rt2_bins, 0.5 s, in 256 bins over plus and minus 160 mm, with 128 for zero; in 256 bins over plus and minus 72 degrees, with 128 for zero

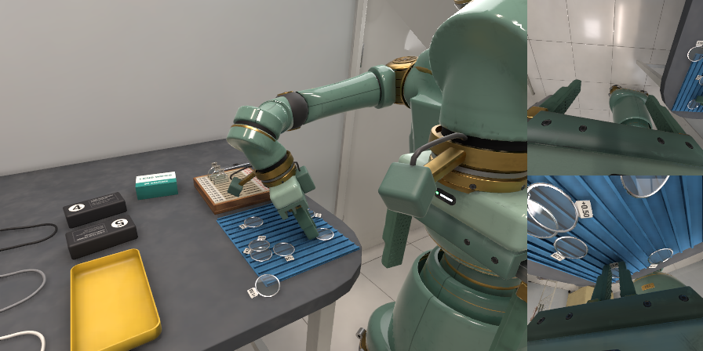R 508 -5 21, -45 15 -88, -31 -95 0, 13. L 532 281 136, 0 0 -100, 0 -100 0, 110. Camera 752 435 358, -30 -86 -42, -94 33 -1

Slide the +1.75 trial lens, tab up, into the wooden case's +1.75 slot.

0 148 83 172 113 87 100 231 128 128 128 128 128 128 0
